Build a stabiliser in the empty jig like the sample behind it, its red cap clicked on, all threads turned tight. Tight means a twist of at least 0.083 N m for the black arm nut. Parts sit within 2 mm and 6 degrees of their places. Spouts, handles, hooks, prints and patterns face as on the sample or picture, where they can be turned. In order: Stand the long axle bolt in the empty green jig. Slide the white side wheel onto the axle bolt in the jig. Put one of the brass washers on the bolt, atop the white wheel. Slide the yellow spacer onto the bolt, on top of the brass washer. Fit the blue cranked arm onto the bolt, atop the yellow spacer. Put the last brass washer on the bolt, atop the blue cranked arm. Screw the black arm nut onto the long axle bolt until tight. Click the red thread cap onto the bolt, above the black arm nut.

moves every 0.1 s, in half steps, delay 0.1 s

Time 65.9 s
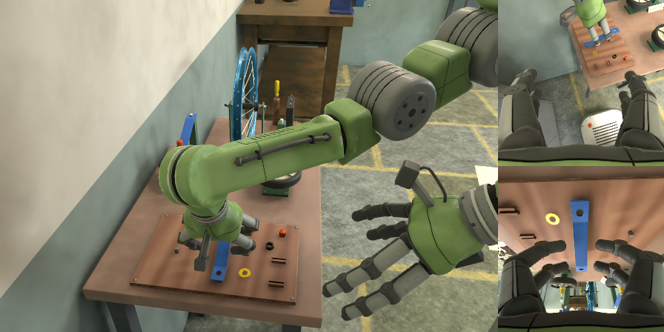C534 R487627375506590542401500514038t518473631i518527631m482527631r482473631e553558379 L536593334434570528543505590126t518574647i518426647m482426647r482574647e646568288

hold
hold
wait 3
R503498504
hold
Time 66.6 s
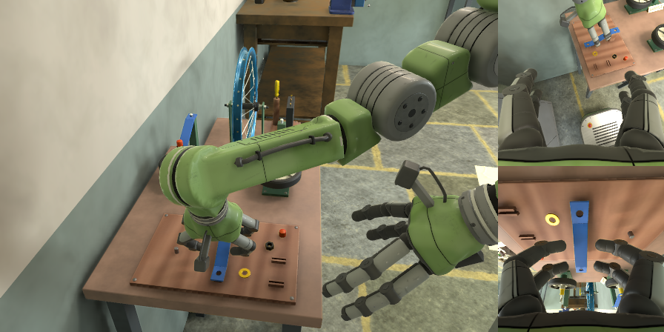C534 R487627375506591542401500513038t518473631i518527631m482527631r482473631e553558379 L536593334434570528543505590126t518574647i518426647m482426647r482574647e646568288

hold
hold
R505514503
R505530505498502500500t500504500i500497500m500497500r500503500
R503536504t500506500i500495500m500495500r500505500
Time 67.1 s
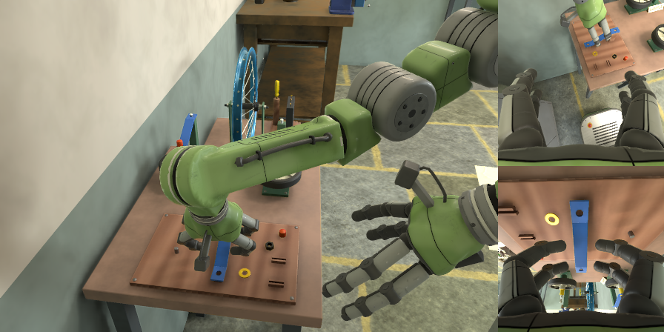C534 R488629375506591542401500513038t518473631i518527631m482527631r482473631e553559380 L536593334434570528543505590126t518574647i518426647m482426647r482574647e646568288

R500530502i500495500m500495500r500505500
R502518502i500495500m500495500r500505500
Ri500495500m500495500r500505500
Rt500501500i500495500m500495500r500505500
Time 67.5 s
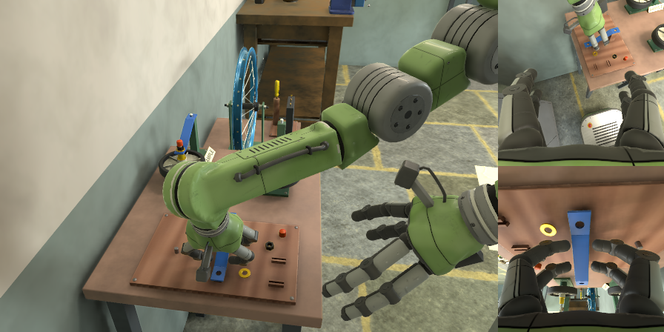C534 R487635376506591541401500514027t518479631i518522631m482521631r482478631e552559380 L536593334434570528543505590126t518574647i518426647m482426647r482574647e646568288

Rt500502500i500495500m500495500r500505500
Rt500503500i500495500m500495500r500505500
Rt500504500i500495500m500500499r500500499
Rt500501500i500500499
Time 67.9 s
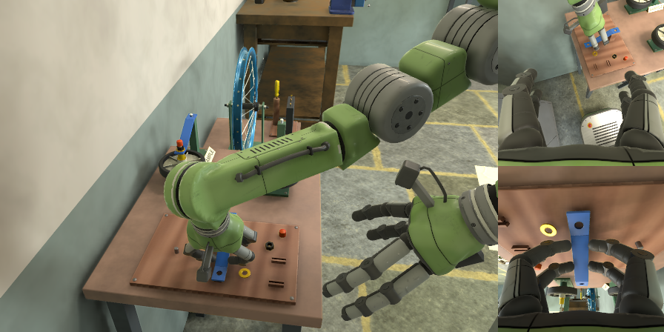C534 R487635376506591541401500514020t518481631i518517631m482517631r482482631e553559380 L536593334434570528543505590126t518574647i518426647m482426647r482574647e646568288

Rt500502498i500494497m500493497r500507497
hold
Rt500503498
R502498502m500494498
R503482506
R506464511r500507497
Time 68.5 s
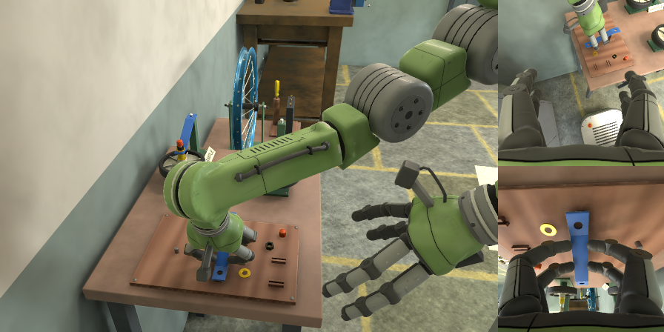C534 R487634376506591541401500514018t518482630i518516631m482516631r482482631e553559380 L536593334434570528543505590126t518574647i518426647m482426647r482574647e646568288

R509454525i500494497m500493497r500508496e523520519
R518454544t500504498i500493496m500492496r500509495e528530528
R526460569i500492496r500510495e536532540 Le500500500
R530466587t500505498i500491496m500491495r500511494
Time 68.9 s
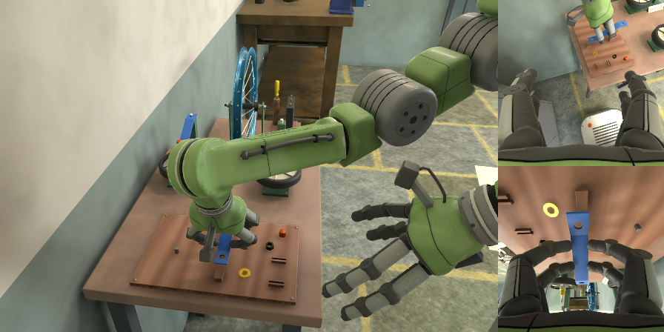C534 R490625382505591541401500514018t518482630i518516630m482516631r482482631e559565386 L536593334435570528543505590126t518574647i518426647m482426647r482574647e646568288

R536470598m500490495r500512494
R536468602t500506497i500490495m500489494r500513493
R536468604i500489494m500488493
R536468604t500507497i500488494m500487493r500514492
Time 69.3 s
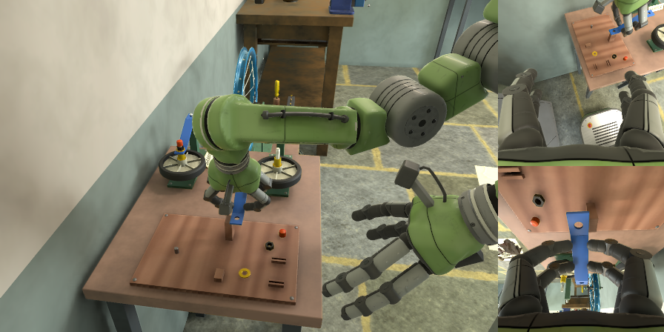C534 R497619403505591540401500514018t518482630i518516631m482516631r482482631e569570396 L536593334435570528543505590126t518574647i518426647m482426647r482574647e646568288

R536468604
R536466602t500508496i500486493m500486492r500516491
R536468602t500508495i500485492m500485491r500517490
R536468602
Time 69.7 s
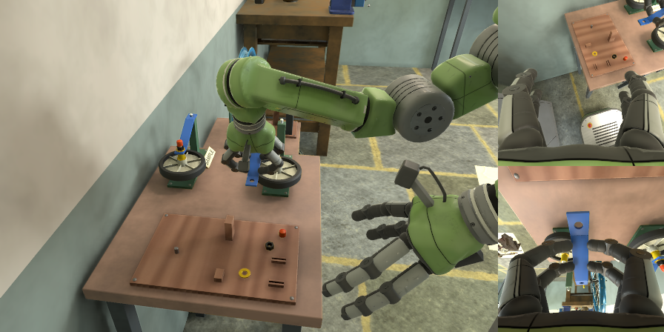C534 R504612424505591540401500514018t518482631i518516631m482516631r482482631e577572405 L536593334435570528543505590126t518574647i518426647m482426647r482574647e646568288

R533470596t500509495i500484491m500483490r500518489e518510530
R532472586e514508526
R526482569e511506521
R519492552e508504515
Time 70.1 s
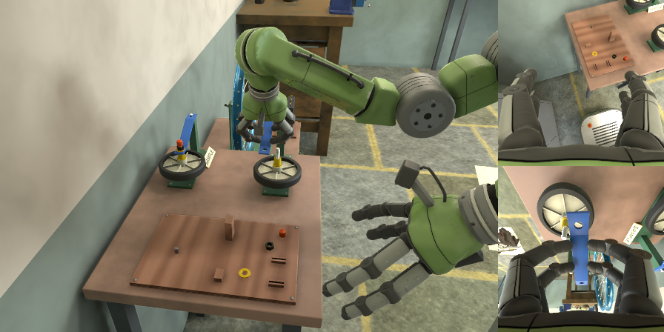C534 R511606444506591540401500514018t518482631i518516631m482516631r482482631e580574410 L536593335434570528543505590126t518574647i518426647m482426647r482574647e645569288

R512508531e505512509 Le502490498
R506518513
R503516504
R502510502
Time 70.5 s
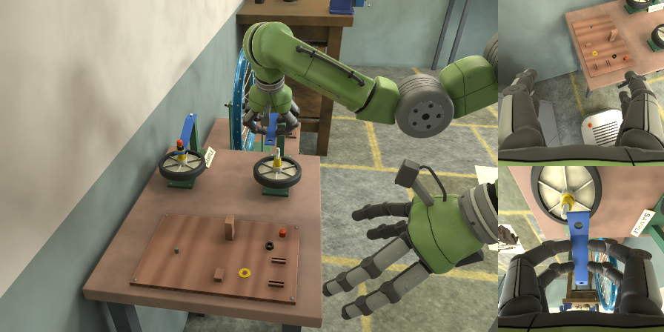C534 R513609450506591541401500514018t518482631i518516631m482516631r482482631e581576412 L536593335435570528543505590126t518574647i518426647m482426647r482574647e646568288

hold
hold
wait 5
R502498498
Rr500519488
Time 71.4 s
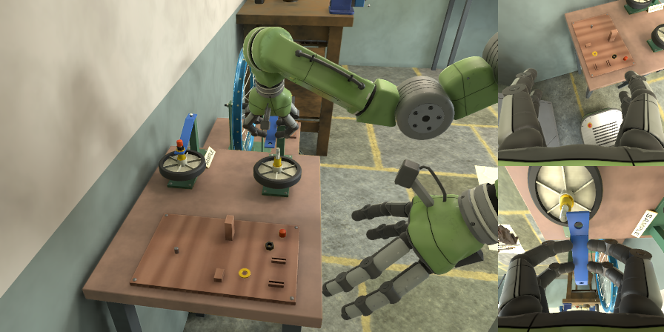C534 R513610450506591541401500514018t518482631i518516631m482516631r482482631e581576412 L536593335434570528543505590126t518574647i518426647m482426647r482574647e646568288

hold
hold
R512502496500502500500
R524504495500502498500
R526502496
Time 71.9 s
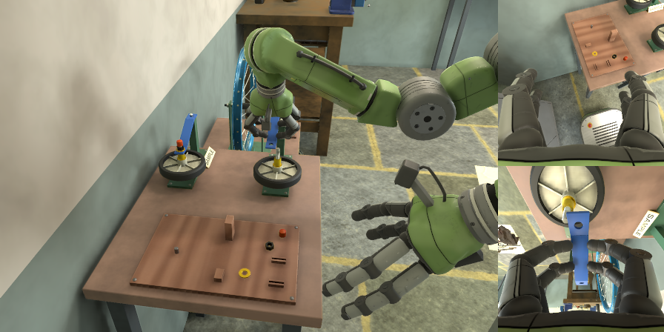C534 R515610449507591541401501515018t518482631i518516631m482516631r482482631e583577411 L536593335434570528543505590126t518574647i518426647m482426647r482574647e646568288

R522502497
R514502498500502500500
R506504499
R502504500
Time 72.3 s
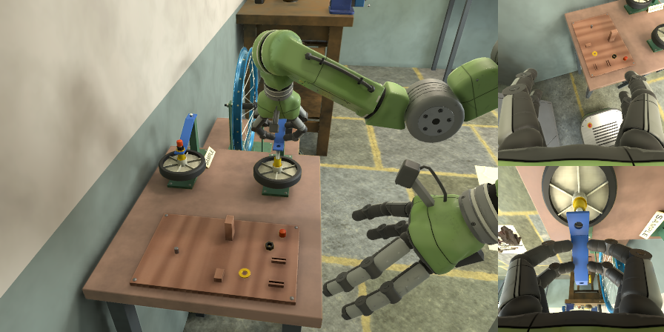C534 R518611449507591541401501516018t518482631i518516631m482516631r482482631e586577411 L536593334434570528543505590126t518574647i518426647m482426647r482574647e646568288

R502506500
R502506500
R502506500
hold
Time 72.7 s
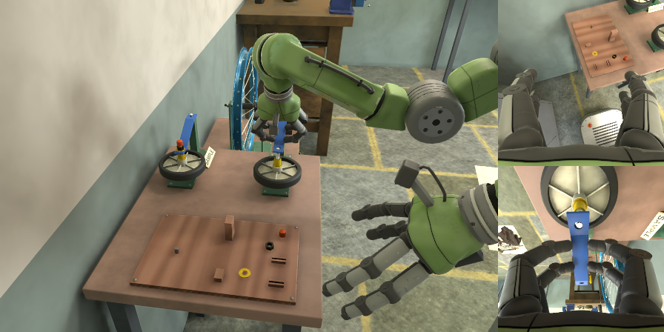C534 R518613449507591541401501516018t518482631i518516631m482516631r482482631e586578411 L536593334434570528543505590126t518574647i518426647m482426647r482574647e646568288

hold
R500498500
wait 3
R502508500
R502518500
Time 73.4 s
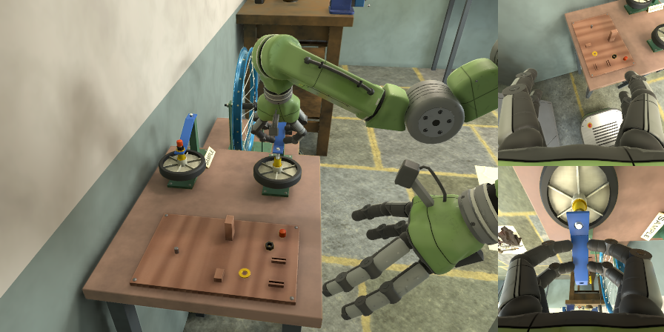C534 R518613449507591541401501516018t518482631i518516631m482516631r482482631e586578411 L536593334434570528543505590126t518574647i518426647m482426647r482574647e646568288

R502520500
R502516500
R502512500
R502510500
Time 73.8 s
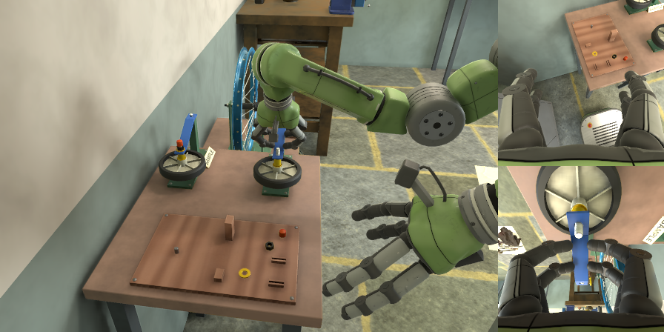C534 R518617449507591541401501516018t518482631i518516631m482516631r482482631e587580411 L536593334434570528543505590126t518574647i518426647m482426647r482574647e646568288

R502506500500500500500
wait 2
R502500500t500507497i500488494m500486492r500515491
Rt500502499i500496498m500495498r500506497
Rt500499500i500501500m500501500r500499500
R502502500t500498500
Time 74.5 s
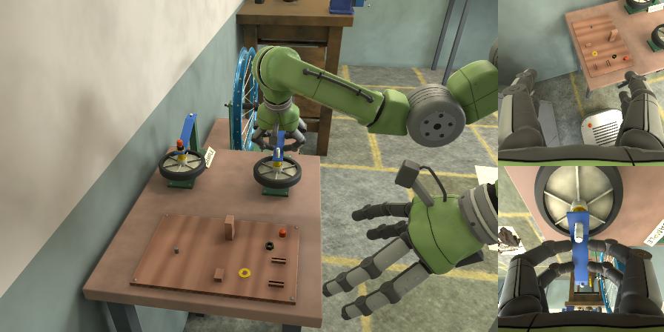C534 R518618449507591541401501516018t518482631i518516631m482516631r482482631e587580411 L536593334434570528543505590126t518574647i518426647m482426647r482574647e646568288

Rt500497500i500503500m500502500r500497500
Rt500497500i500503500m500503500r500497500
Rt500495500i500507500m500507500r500494500
Rt500493500i500509500m500510500r500493500
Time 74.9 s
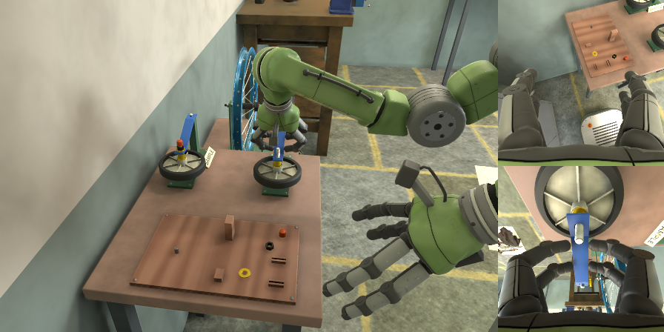C534 R518619449508591541401501516025t518478631i518519631m482520631r482479631e587580411 L536593334434570528543505590126t518574647i518426647m482426647r482574647e646568288

Rt500495500m500508500r500494500
Rm500504500
hold
hold
hold
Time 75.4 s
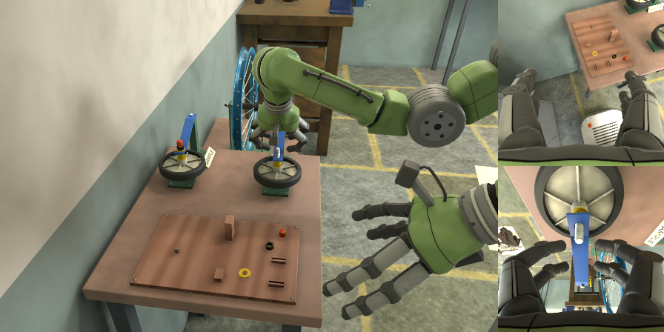C534 R518619449507591541401501516038t518473631i518527631m482527631r482473631e587580411 L536593334434570528543505590126t518574647i518426647m482426647r482574647e646568288

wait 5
R500496498500498500500t500502500i500497500m500498500r500502500
R502480498500490500500
R501462494500480500500t500502500m500498500
R498452484498474498500i500499500
R494452471498470498500
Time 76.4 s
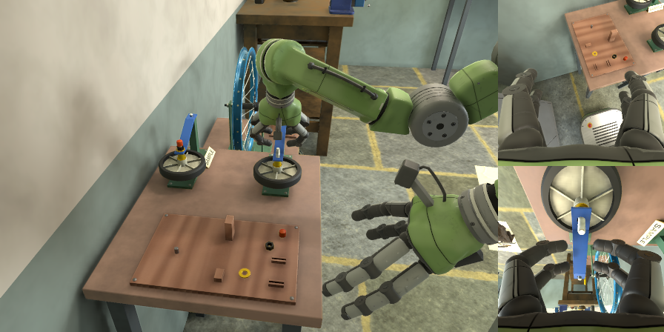C534 R518612447503591541400501503033t518475631i518524631m482525631r482475631e588579410 L536593335434570528543505590126t518574647i518426647m482426647r482574647e646568288

R487468451498466498500
R483490434498460498500
R478508416498454498500
R475522407498448498500
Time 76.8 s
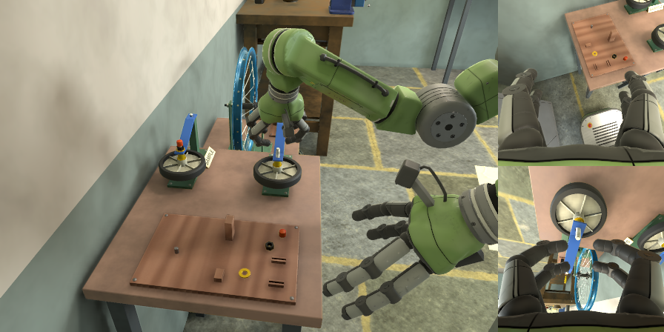C534 R514609434492592539403502475033t518475631i518524631m482525631r482475631e590579407 L536593334434570528543505590126t518574647i518426647m482426647r482574647e646568288

R473528403496446499500e512522482 Le500498500
R472528401496444499500
R472528401496444499500
R473526403496444499500
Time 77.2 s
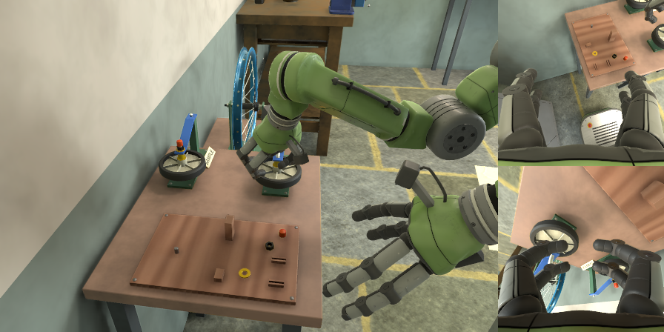C534 R507615413479593532421503439033t518475631i518524631m482525631r482475631e592583403 L536593334434570528543505590126t518574647i518426647m482426647r482574647e646568288

R475528403496444499500
R473528403496444499500
R473528403494444499500
R471528403494444499500
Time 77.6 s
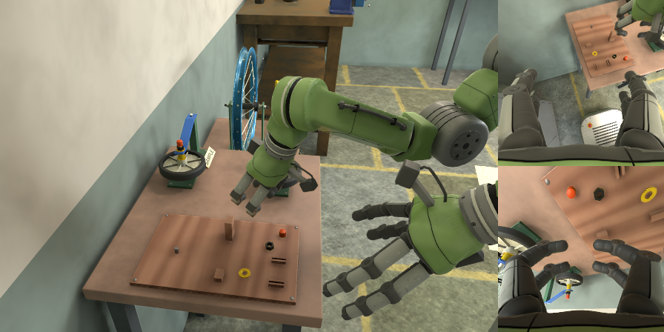C534 R501621392470594519452502412033t518475631i518524631m482525631r482475631e591584400 L536593334434570528543505590126t518574647i518426647m482426647r482574647e646568288

R471528405496444499500
R473526409496446499500
R477526422496454499500
R482526440496464501500
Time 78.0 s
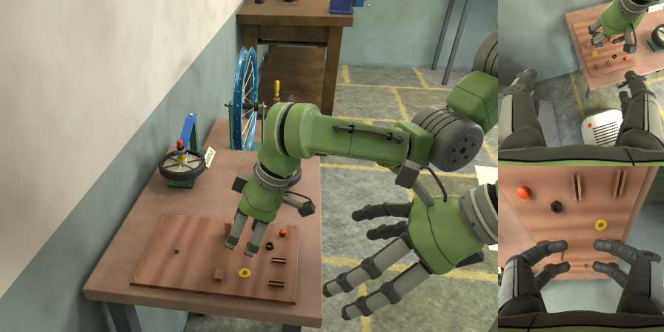C534 R495627372467594505488501401033t518475631i518524631m482525631r482475631e586584396 L536593334434570528543505590126t518574647i518426647m482426647r482574647e646568288

R489528465496480501500
R496530484498492500500
R499522494
R502510498
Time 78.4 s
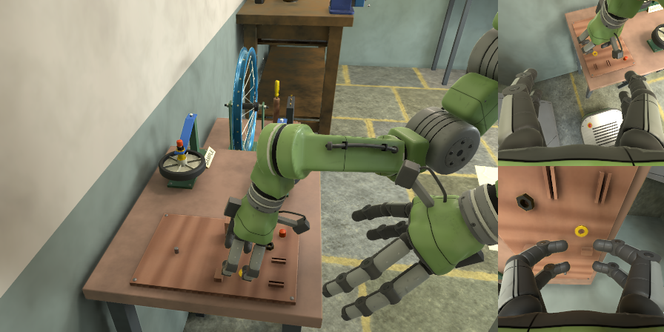C534 R494633367467594501497500400033t518475631i518524631m482525631r482475631e585584395 L536593334434570528543505590126t518574647i518426647m482426647r482574647e646568288

R502502500
R502500502
hold
hold
hold
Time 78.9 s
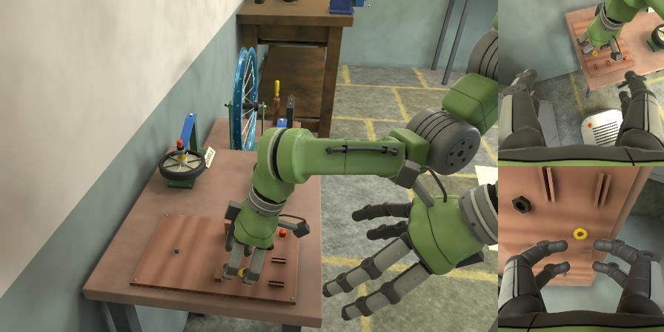C534 R494633367467594501497500400033t518475631i518524631m482525631r482475631e585585395 L536593334434570528543505590126t518574647i518426647m482426647r482574647e646568288

hold
hold
R500498502
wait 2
R502500502
hold
R500502502e502490502 Le502486498
R498512500
R496526499t500502500i500497500m500497500r500503500
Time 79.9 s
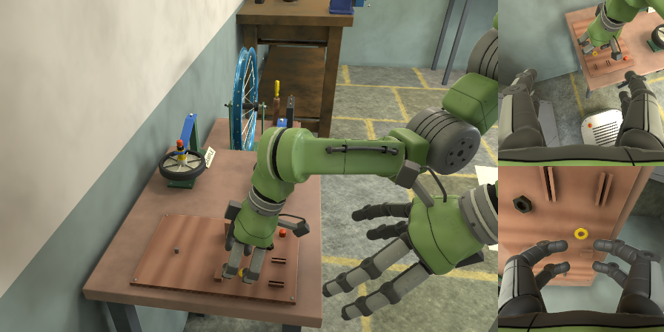C534 R493633367467594501497500400033t518475631i518524631m482525631r482475631e585583395 L536593334434570528543505590126t518574647i518426647m482426647r482574647e646566288

R496532499t500504500i500495500m500495500r500505500
R496524501t500504500i500495500m500495500r500505500
R500514502t500504500i500495500m500495500r500505500
Ri500495500m500495500r500505500
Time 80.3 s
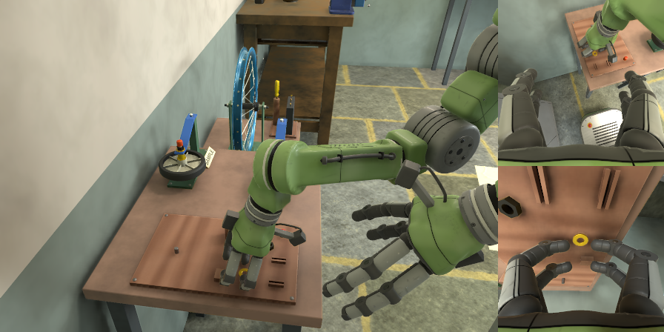C534 R492639367467594501497500400025t518479631i518520630m482520631r482479631e585584395 L536593334434570528543505590126t518574647i518426647m482426647r482574647e646566288

R502502502t500502500i500495500m500495500r500505500
Rt500503500i500495500m500495500r500505500
Rt500503500i500495500m500495500r500505500
Rt500504500i500495500m500495500r500505500
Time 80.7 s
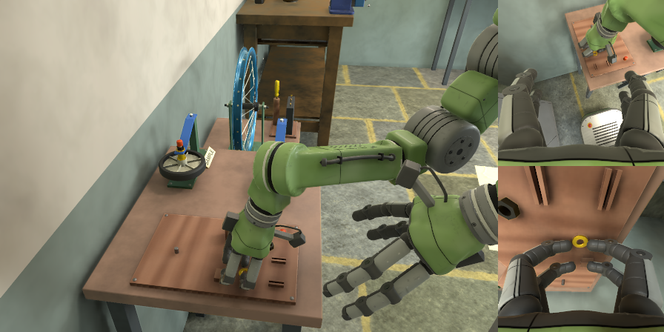C534 R492639367467594501497500400017t518482630i518515630m482515631r482485631e585584395 L536593334434570528543505590126t518574647i518426647m482426647r482574647e646566288

Rt500500499i500498499m500498499r500502499
Rt500503498i500494497m500496497r500504497
Rt500505496i500490494m500493495r500507495
Rt500506497
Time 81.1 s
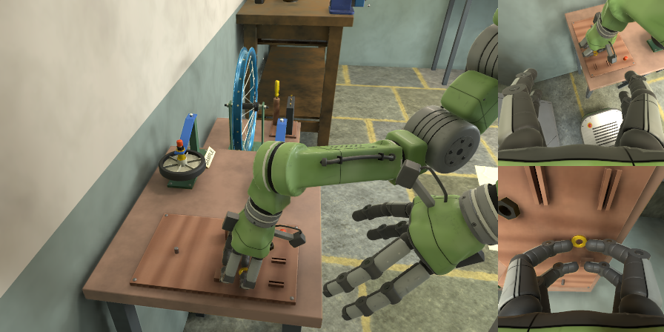C534 R492639367467594501497500400016t518482630i518514630m482510629r482489629e585584395 L536593334434570528543505590126t518574647i518426647m482426647r482574647e646566288

R502498502t500508497i500488495m500493497r500507497
R503482506500504500500
R504464512500508500500i500489495m500497499r500503499
R507452525498512500500t500505498i500492496m500500501r500500501
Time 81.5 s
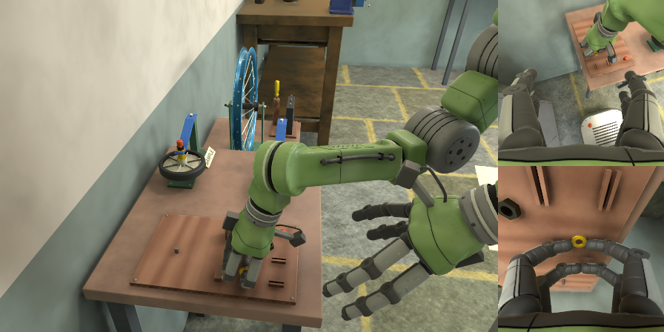C534 R492637368467594502495500400016t518482631i518514631m482506627r482494627e585583395 L536593334434570528543505590126t518574647i518426647m482426647r482574647e646566288

R514450543498516500500i500494497m500501501r500499501
R519454568500520500500i500493497
R524460588502524500500t500506497i500492496m500499500r500501500
R528462599500526500500i500491495m500498499r500502499
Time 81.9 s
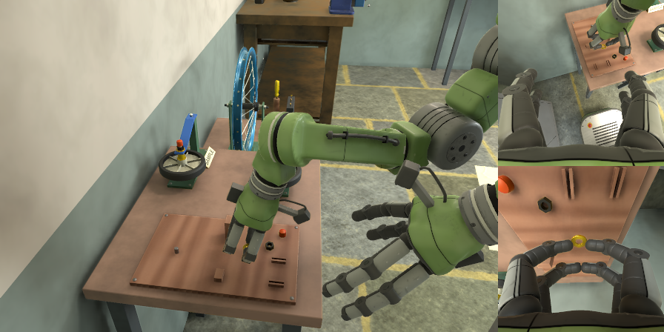C534 R496627379467594505483499401016t519482631i518514631m482507628r482492628e589583399 L536593334434570528543505590126t518574647i518426647m482426647r482574647e646566288

R528460601500526500500t500507496i500490494m500497498r500503498
R528460601500526500500i500489494m500496498r500504498
R528460601502526500500t500508495i500488493m500495497r500505497
R528460603502526498500m500496498
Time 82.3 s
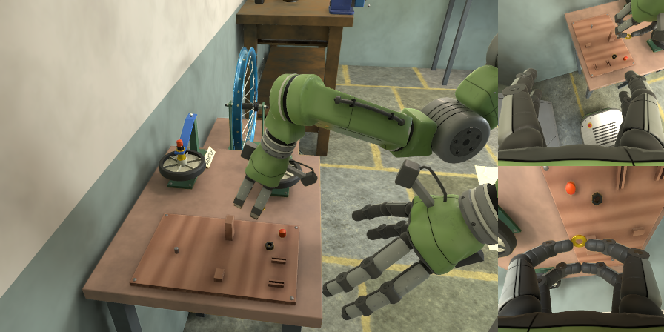C534 R501619400468594510465498406015t519482631i518514631m482506627r482494628e594583404 L536593334434570528543505590126t518574647i518426647m482426647r482574647e646566288

R528458603502526498500
R528460603502526500500
R528460601502526500500
R525462595500524500500e496492517
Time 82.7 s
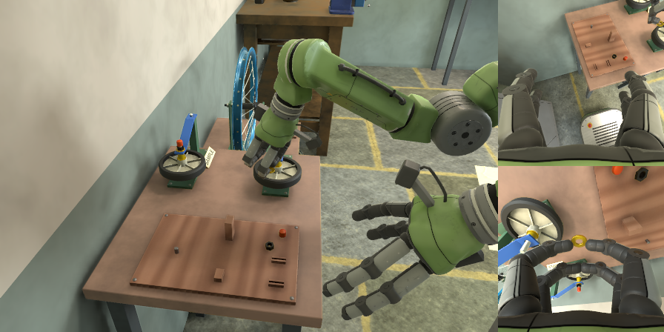C534 R507611421471594516448499414015t519482631i518514631m482506627r482494628e596581407 L536593334434570528543505590126t518574647i518426647m482426647r482574647e646566288

R524466586500522500500e492494517
R520476570502518498500e492494513
R515490550502514498500e495496509
R508508529t500506497i500491495m500499500r500501500e503502506
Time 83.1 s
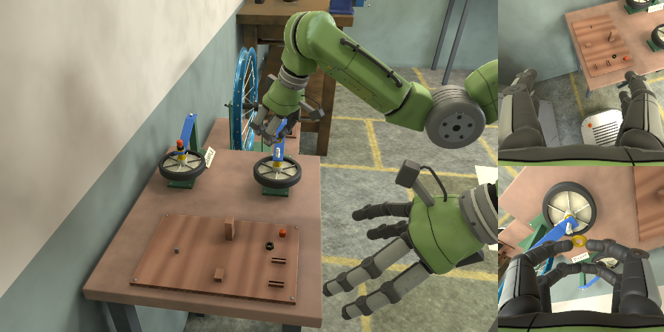C534 R512604438474595520437499423015t519482631i518514631m482506627r482494628e595580410 L536593335434570528543505590126t518574647i518426647m482426647r482574647e646566288

R504520514t500504498i500493496m500502501r500499501e506508501
R503518506e506508499
R502508502m500501500e502506500 Le500500500
hold
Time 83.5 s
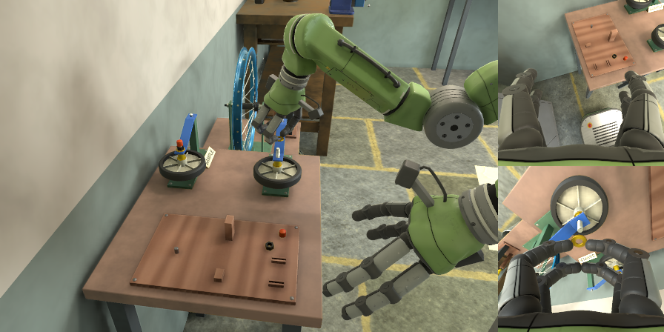C534 R513608441475595521435499424016t519482631i518514631m482508628r482493629e596581411 L536593334434570528543505590126t518574647i518426647m482426647r482574647e646566288

hold
R500500500
hold
hold
hold
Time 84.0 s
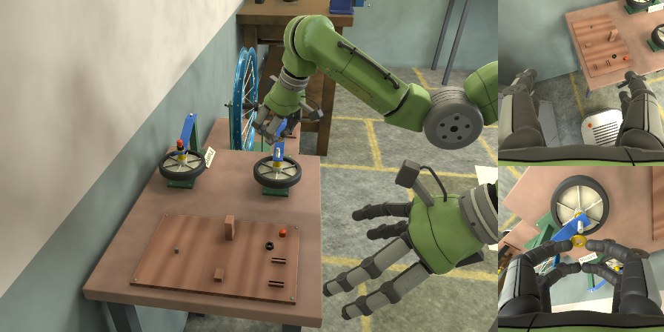C534 R513608441475595521435499424016t519482631i518514631m482508628r482493629e596581411 L536593334434570528543505590126t518574647i518426647m482426647r482574647e646566288

R500512498
R500526498
R500528498
R500520498
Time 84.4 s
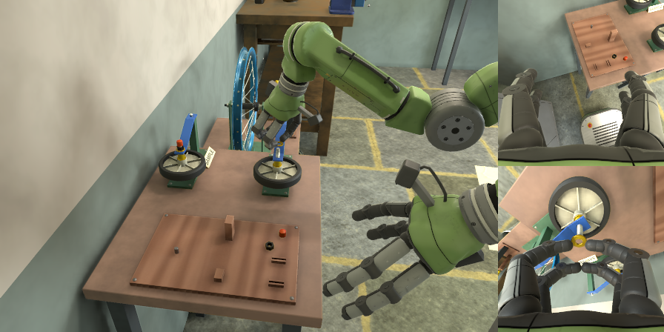C534 R512612441475595521435500424016t519482631i518514631m482508628r482493629e597582410 L536593334434570528543505590126t518574647i518426647m482426647r482574647e646566288

R500518498
R500520500
R502522500
R502522500t500504498i500495498
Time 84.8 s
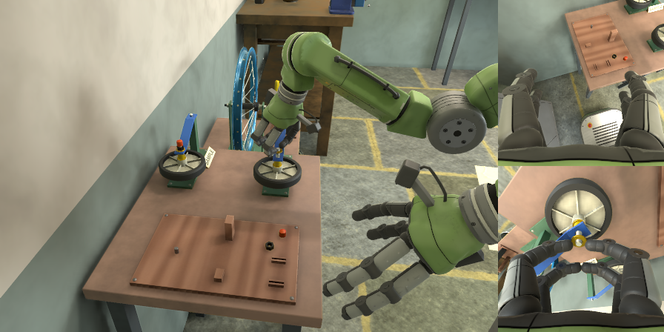C534 R512616441475595521435499424016t519482631i518514631m482508628r482493629e598584410 L536593334434570528543505590126t518574647i518426647m482426647r482574647e646566288

R502516500t500501499i500498499
R500508500t500499500i500501500m500501500
Rt500498500m500502500r500498500
R500500500t500497500i500503500m500503500r500497500
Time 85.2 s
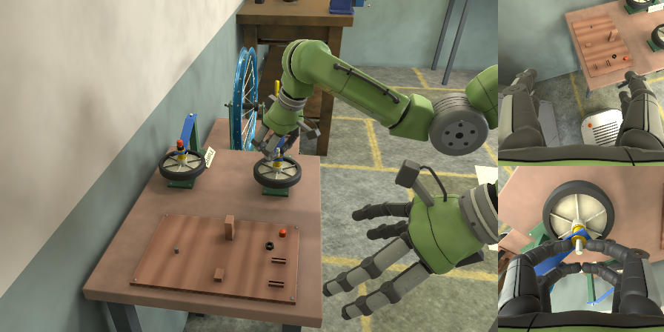C534 R512619441475595521435499424017t519481631i518514631m482509628r482492629e598584410 L536593334434570528543505590126t518574647i518426647m482426647r482574647e646566288

Rt500495500i500506500m500509501r500490501
Rt500495500i500508500m500512502r500487502
Rm500511502
Rt500499500r500493501
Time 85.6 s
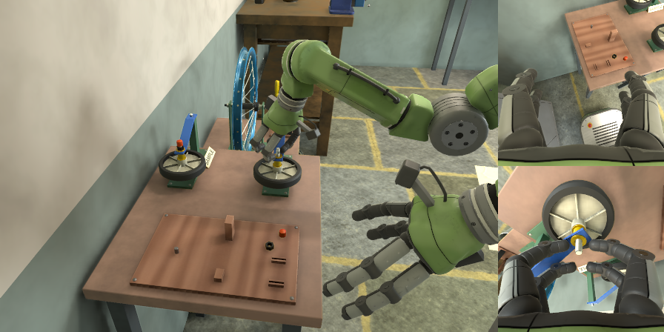C534 R512619441475595521435499424029t519476631i518521631m482519630r482481630e598584410 L536593334434570528543505590126t518574647i518426647m482426647r482574647e646566288

hold
Rr500498500
R502498500t500502499i500499499r500500501
R502484500502492500500r500501500
R501468496502482498500t500502500r500501500
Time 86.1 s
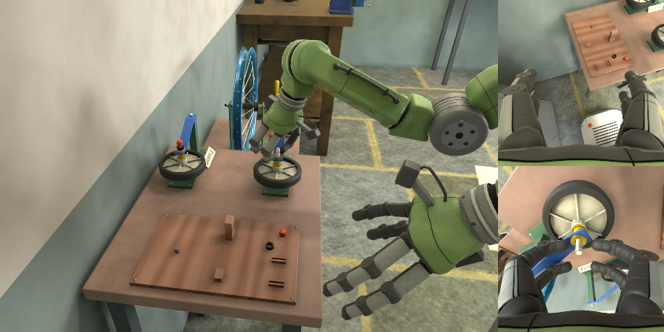C534 R512619441475595521435500424029t519477631i518522631m482522630r482478631e599584410 L536593334434570528543505590126t518574647i518426647m482426647r482574647e646566288

R500456488499472494500
R499454476499468492500
R497468460501466492500
R494488444501462494500
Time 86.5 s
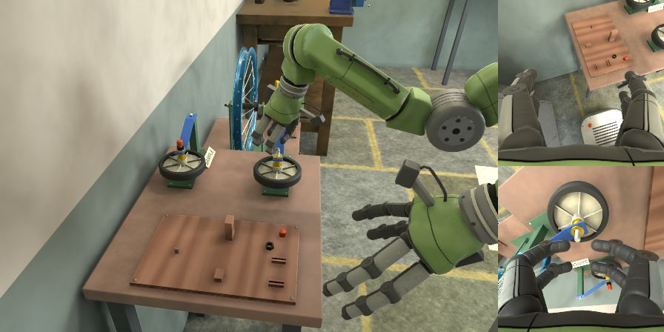C534 R512610437475595516452502412027t519479631i518522630m482522630r482479631e596581410 L536593335434570528543505590126t518574647i518426647m482426647r482574647e646566288

R494510430499456492500
R493522422499452490500
R493530416499448490500
R491532417501446490500
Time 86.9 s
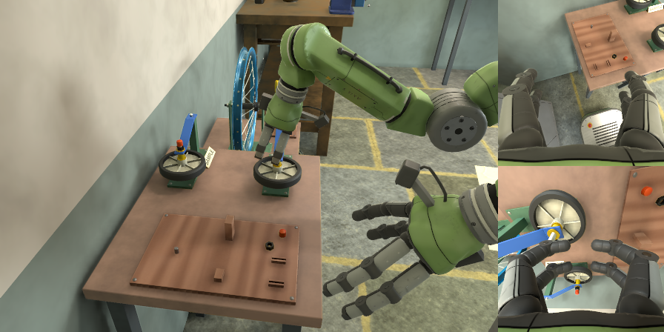C534 R511612422477597509483505402027t519479631i518522630m482522630r482479631e595582408 L536593334434570528543505590126t518574647i518426647m482426647r482574647e646566288

R491532417501446490500
R493532416499448490500
R493532416499446490500
R493532416499446490500
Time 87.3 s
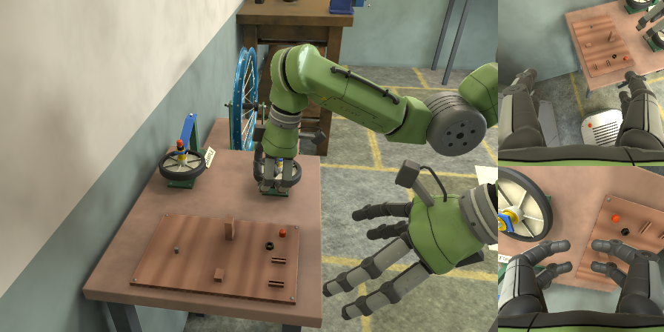C534 R509620404483598501523505403027t519479631i518522630m482522630r482479631e592582405 L536593334434570528543505590126t518574647i518426647m482426647r482574647e646566288

R493532416499448490500
R493530420499450490500
R493528432499456492500
R495528448499466494500
